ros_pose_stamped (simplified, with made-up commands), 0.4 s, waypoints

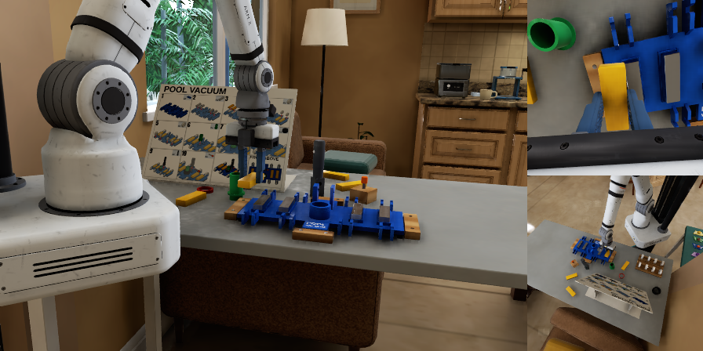R 427 165 905, -1 1 -100, 64 -77 -1, 29. Base. Camera -60 -752 1169, 48 84 -24, 87 -49 2
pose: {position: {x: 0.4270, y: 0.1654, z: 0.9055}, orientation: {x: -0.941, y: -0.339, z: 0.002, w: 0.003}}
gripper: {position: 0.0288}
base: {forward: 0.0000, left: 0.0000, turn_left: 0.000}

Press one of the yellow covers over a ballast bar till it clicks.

pose: {position: {x: 0.4409, y: 0.1370, z: 0.8775}, orientation: {x: -0.919, y: -0.394, z: 0.000, w: 0.002}}
gripper: {position: 0.0176}
base: {forward: 0.0002, left: 0.0000, turn_left: 0.000}
